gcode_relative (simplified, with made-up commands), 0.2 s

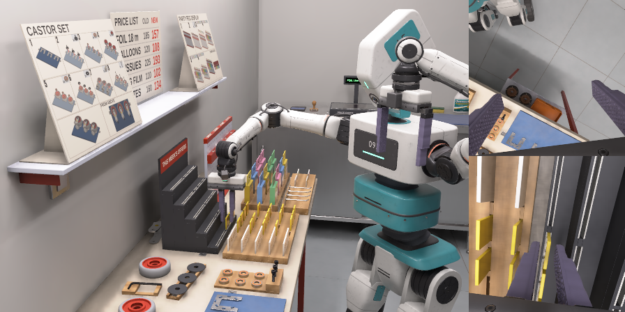R 500 -356 61, 0 0 -100, 78 -63 0, 22. L 330 300 444, 0 0 -100, 0 100 0, 128. Base. Camera 1277 1258 807, -43 -86 -27, -89 45 -1

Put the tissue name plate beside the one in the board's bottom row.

T1 G91 G1 X0.2 Y-0.3 Z16.8
